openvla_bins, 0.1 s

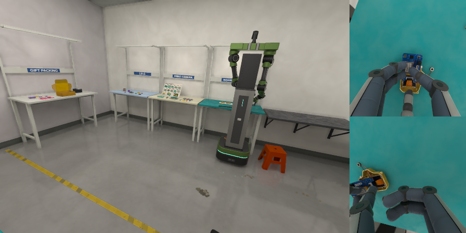R 1299 -167 2460, -27 90 33, 91 35 -22, 37, tips 0 -75 146, 12 -22 97, -12 -22 97. L 1181 -193 2475, -35 88 32, 12 -30 95, 3, tips 0 10 146, 12 -10 147, -12 -10 147. Base. Camera 1369, 5 -95 -31

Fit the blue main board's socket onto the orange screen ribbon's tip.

128 129 128 128 128 128 74 128 128 128 128 128 128 128 128 128 128 129 128 129 128 123 1 128 128 128 128 128 128 128 128 128 128 128 128
